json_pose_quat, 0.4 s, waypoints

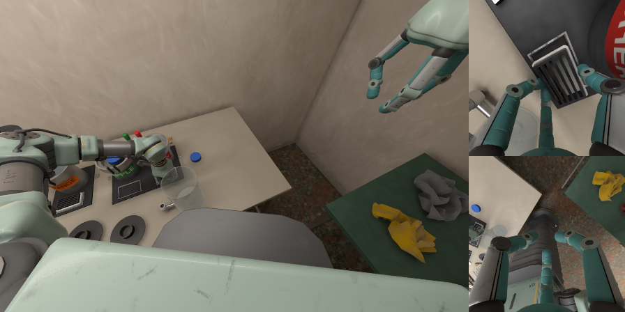R 383 -251 1352, 0 0 -100, -82 -58 0, 32, tips 0 -24 147, 20 12 146, -21 12 146. L 419 361 849, -2 10 -99, 86 51 4, 38, tips 0 61 147, 9 -6 147, -8 -6 147. Base. Camera 99 8 1525, 58 6 -81, 10 -100 0
{"right": {"position": [0.383, -0.251, 1.352], "rotation": [0.001, -0.889, 0.459, 0.000], "gripper": 0.032, "thumb": [0.000, -0.024, 0.147], "index": [0.020, 0.012, 0.146], "middle": [-0.021, 0.012, 0.146]}, "left": {"position": [0.419, 0.361, 0.849], "rotation": [0.033, -0.495, -0.867, -0.039], "gripper": 0.038, "thumb": [0.000, 0.061, 0.147], "index": [0.009, -0.006, 0.147], "middle": [-0.008, -0.006, 0.147]}, "base": [0.000, 0.000, 0.000]}

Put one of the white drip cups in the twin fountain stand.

{"right": {"position": [0.384, -0.251, 1.352], "index": [0.021, 0.012, 0.147], "middle": [-0.020, 0.013, 0.146]}, "left": {"position": [0.420, 0.361, 0.848], "rotation": [0.041, -0.496, -0.867, -0.025], "gripper": 0.024, "thumb": [0.000, 0.048, 0.148], "index": [0.007, 0.001, 0.145], "middle": [-0.007, 0.000, 0.145]}}
